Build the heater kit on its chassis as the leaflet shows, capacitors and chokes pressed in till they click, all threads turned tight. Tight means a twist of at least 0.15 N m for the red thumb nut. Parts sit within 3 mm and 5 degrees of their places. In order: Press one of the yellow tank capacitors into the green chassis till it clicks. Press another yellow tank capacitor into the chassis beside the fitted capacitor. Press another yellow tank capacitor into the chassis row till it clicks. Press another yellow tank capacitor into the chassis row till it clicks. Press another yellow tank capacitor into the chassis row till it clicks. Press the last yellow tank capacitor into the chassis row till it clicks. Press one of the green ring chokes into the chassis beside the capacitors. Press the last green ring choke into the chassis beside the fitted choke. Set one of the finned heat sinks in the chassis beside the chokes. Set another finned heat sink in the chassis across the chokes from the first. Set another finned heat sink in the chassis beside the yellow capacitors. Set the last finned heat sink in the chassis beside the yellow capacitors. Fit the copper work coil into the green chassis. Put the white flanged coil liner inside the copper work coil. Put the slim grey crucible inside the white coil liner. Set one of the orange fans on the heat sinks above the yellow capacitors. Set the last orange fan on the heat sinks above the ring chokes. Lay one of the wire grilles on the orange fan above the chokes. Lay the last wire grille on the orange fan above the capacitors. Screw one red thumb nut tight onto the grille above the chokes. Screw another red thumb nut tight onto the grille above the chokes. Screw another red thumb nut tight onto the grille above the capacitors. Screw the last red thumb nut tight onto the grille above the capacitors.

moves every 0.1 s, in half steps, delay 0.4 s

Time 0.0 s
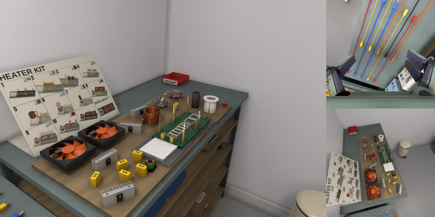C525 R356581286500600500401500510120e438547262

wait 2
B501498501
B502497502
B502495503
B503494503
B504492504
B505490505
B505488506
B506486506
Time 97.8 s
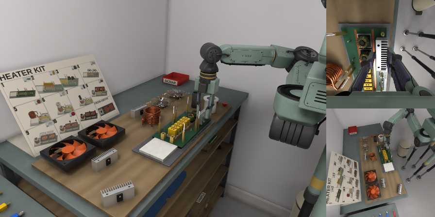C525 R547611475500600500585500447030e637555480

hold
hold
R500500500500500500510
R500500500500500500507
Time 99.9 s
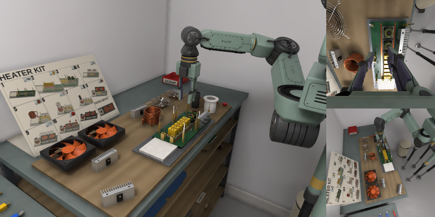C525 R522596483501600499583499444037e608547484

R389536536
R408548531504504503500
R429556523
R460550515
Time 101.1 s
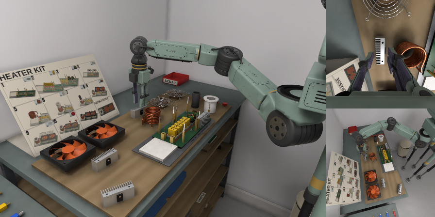C525 R478610497500600500578500438037e567558483

R500534500
R500520500
hold
hold
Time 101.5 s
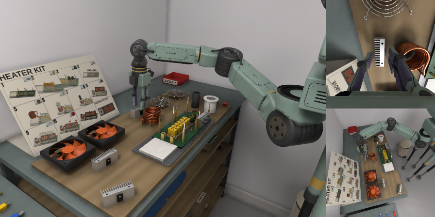C525 R478615496500600500578500438042e567560484

hold
R500500500500500500478
hold
hold
hold
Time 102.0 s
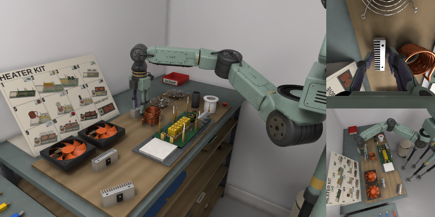C525 R478617496500600500578500438042e567561484

hold
hold
hold
hold
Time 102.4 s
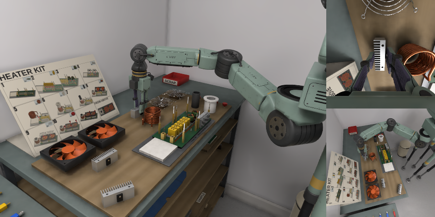C525 R478617496500600500578500438030e567561484

hold
hold
R500482500
R502462499
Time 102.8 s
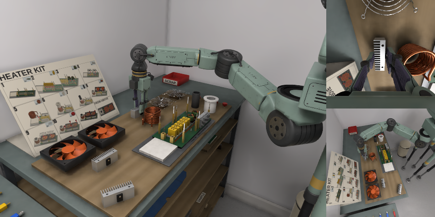C525 R478617496500600500578500438030e567561484

R512436497
R529420495500498500500
R564414489500496500500
R597422484500494500500
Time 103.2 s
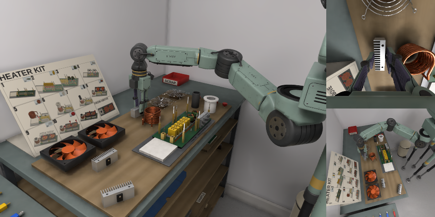C525 R478614496500600500578500438030e567559484

R619438480500492500500
R626450479499492498500e622472505
R628464476499492498500e623484501
R623476479497492499500
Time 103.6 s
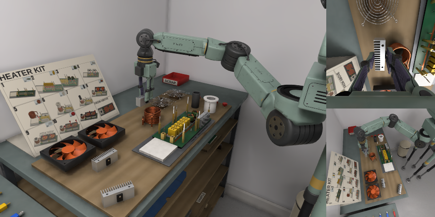C525 R490598494499600501580501440030e579550484

R607492482497494499500
R582508485496496497500
R547530491498496496500
R519546498499498498500
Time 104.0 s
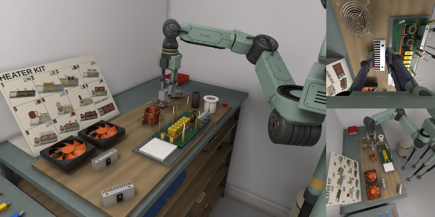C525 R515590490499600501583502445030e604546484

R504560500
R500562500
R500554500
R500540500
